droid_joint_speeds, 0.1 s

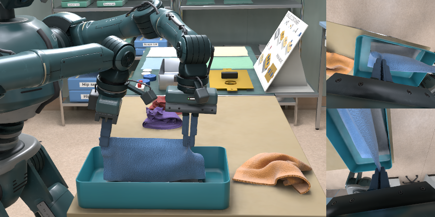R joints 106 37 -98 110 -64 90 -131, 363 -114 159, -23 4 -97, 37 -92 -13, 3. L joints 107 -3 -111 53 121 -85 -18, 534 -35 152, -6 -2 -100, -93 -35 6, 4. Torso joints 365. Base. Camera 912 -1008 576, -39 86 -32, 91 40 -3

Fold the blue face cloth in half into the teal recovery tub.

[-0.01, -0.07, -0.02, -0.02, -0.01, 0.00, 0.05, 1.00, 0.01, 0.11, 0.01, 0.17, -0.02, 0.10, 0.03, 1.00, 0.000, 0.000, 0.000, 0.00]
